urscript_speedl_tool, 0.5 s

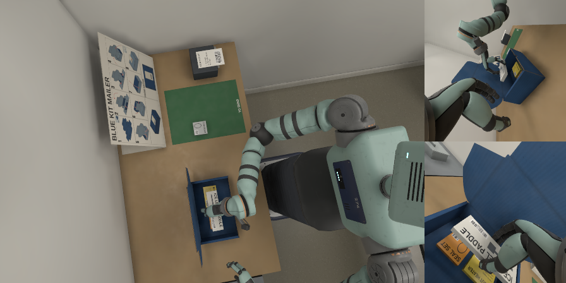R 26 1102 -93, 0 100 0, -98 0 -18, 38, tips 13 11 105, 18 61 105, 3 62 105. L 97 1066 -305, -49 87 7, 39 29 -87, 40, tips 13 -13 105, 18 -65 105, 3 -66 105. Base. Camera 1209, 2 99 16, 100 -2 0

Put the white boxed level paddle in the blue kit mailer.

speedl(in_tool([-0.002, 0.001, 0.058, 0.00, 0.00, 0.00]), a=5) # right
rq_move(183) # right
set_thumb([0.000, 0.000, 0.000]) # right
set_index([0.000, 0.000, 0.000]) # right
set_middle([0.000, 0.000, 0.000]) # right
speedl(in_tool([0.000, 0.000, 0.000, 0.00, 0.00, 0.00]), a=5) # left
rq_move(129) # left
set_thumb([0.000, 0.000, 0.000]) # left
set_index([0.000, 0.000, 0.000]) # left
set_middle([0.000, 0.000, 0.000]) # left
set_base([0.000, 0.000, 0.000])
